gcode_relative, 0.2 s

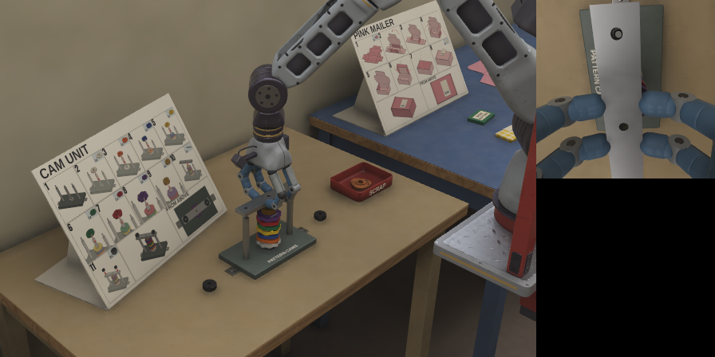R 688 377 903, 0 -1 -100, 100 -2 0, 23, tips 18 -21 129, 18 17 130, -18 19 130, -18 -20 130. Base. Camera -291 1374 1746, 61 -62 -49, -71 -70 1

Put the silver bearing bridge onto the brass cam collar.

G91 G1 X0.1 Y0.1 Z-6.4 A0.0 B0.0 C0.0 S7.8
